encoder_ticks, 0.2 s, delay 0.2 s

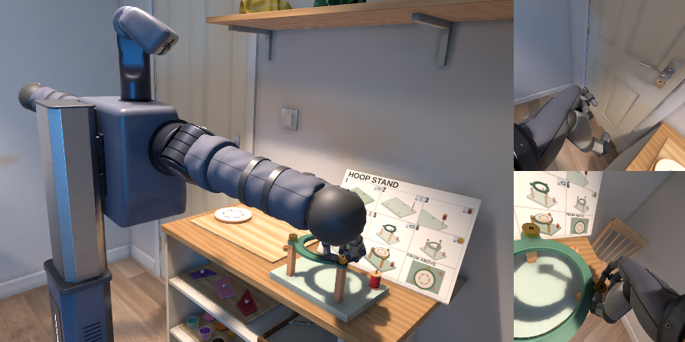R joints 48 81 -67 135 37 -91 107, 402 -383 130, 0 1 -100, 64 -77 0, 9, tips 17 30 106, 18 64 108, 7 45 62, -11 42 56, -22 42 51. L joints 66 118 -94 140 13 -50 153, 378 491 212, 68 -18 -71, -26 -97 0, 39, tips 15 -10 115, 15 -84 116, 6 -43 74, -10 -40 66, -21 -39 60. Torso joints 717. Base. Camera -348 -893 600, 64 72 -26, 76 -65 4
2593,2970,1290,3582,2468,1009,3263,9,17,30,106,18,64,108,7,45,62,-11,42,56,-22,42,51,2797,3388,983,3640,2192,1484,3794,39,15,-10,115,15,-84,116,6,-43,74,-10,-40,66,-21,-39,60,717,0,0,2048

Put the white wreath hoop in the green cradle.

2618,2928,1281,3561,2491,927,3330,0,18,37,103,20,54,103,7,45,62,-11,42,56,-21,41,52,2797,3387,984,3639,2193,1483,3793,39,15,-10,115,15,-84,116,6,-43,74,-10,-41,65,-21,-39,60,717,0,0,2048
